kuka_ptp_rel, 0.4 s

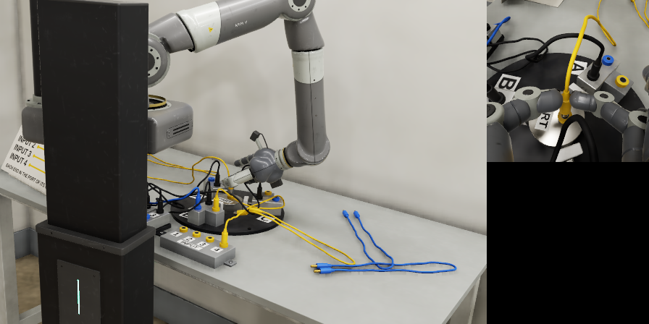R joints 44 62 1 108 22 78 -104, 407 -78 93, 3 87 -50, 100 -3 0, 7, tips 0 -18 158, 30 96 176, 0 12 160, -30 103 173. Torso joints 881. Base. Camera -1023 -729 636, 88 38 -30, 41 -91 6

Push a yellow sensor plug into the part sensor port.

PTP_REL {A1 -0.06, A2 1.09, A3 0.19, A4 -0.53, A5 0.45, A6 -0.67, A7 -0.05}
GRIP(0.0)
SET_index({index_x 0.0, index_y -1.6, index_z 0.4})
SET_ring({ring_x 0.0, ring_y 4.3, ring_z -3.0})
